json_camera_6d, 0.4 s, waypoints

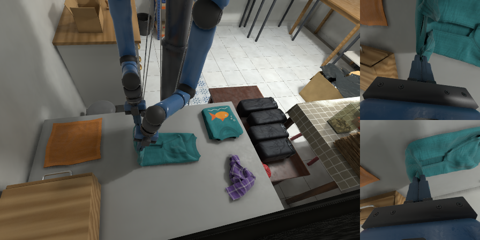R -207 23 890, 2 85 52, 99 -8 9, 5. L -183 124 819, -41 64 66, 90 18 39, 5. Base. Camera 900, 10 -58 -81
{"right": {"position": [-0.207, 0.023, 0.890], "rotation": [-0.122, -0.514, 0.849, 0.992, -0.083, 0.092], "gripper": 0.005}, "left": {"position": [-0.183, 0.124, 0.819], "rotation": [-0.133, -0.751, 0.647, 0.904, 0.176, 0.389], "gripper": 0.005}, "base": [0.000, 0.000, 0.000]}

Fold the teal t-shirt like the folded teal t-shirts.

{"right": {"position": [-0.164, 0.005, 0.871], "rotation": [-0.114, -0.477, 0.872, 0.991, -0.115, 0.067], "gripper": 0.007}, "left": {"position": [-0.140, 0.107, 0.802], "rotation": [-0.152, -0.719, 0.678, 0.847, 0.259, 0.465], "gripper": 0.000}, "base": [0.000, 0.000, 0.000]}
